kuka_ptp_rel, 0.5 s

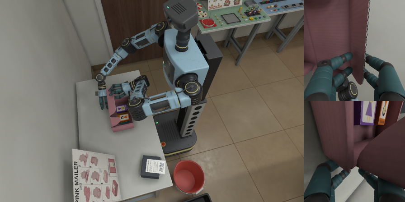R joints 55 26 -86 50 130 -46 -97, 556 -73 844, 10 74 -67, 0 67 74, 17, tips 19 -16 131, 19 17 131, -19 17 131, -19 -17 131. L joints 78 1 -120 106 1 -105 -60, 472 -44 1034, 97 1 -23, 23 0 97, 12, tips 18 17 130, 19 -11 130, -19 -11 130, -19 17 130. Torso joints 801. Base. Camera 375 667 2016, -12 -51 -85, -97 25 -1

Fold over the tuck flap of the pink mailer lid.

R: PTP_REL {A1 0.03, A2 0.04, A3 -0.02, A4 0.09, A5 -0.02, A6 0.02, A7 0.07}
L: PTP_REL {A1 1.22, A2 -1.64, A3 1.28, A4 7.62, A5 2.32, A6 -8.40, A7 -0.31}
L: GRIP(41.2)
L: SET_thumb({thumb_x 0.0, thumb_y 12.2, thumb_z 1.0})
L: SET_index({index_x 0.0, index_y -17.4, index_z 1.2})
L: SET_middle({middle_x 0.0, middle_y -17.4, middle_z 1.2})
L: SET_ring({ring_x 0.0, ring_y 15.4, ring_z 0.7})
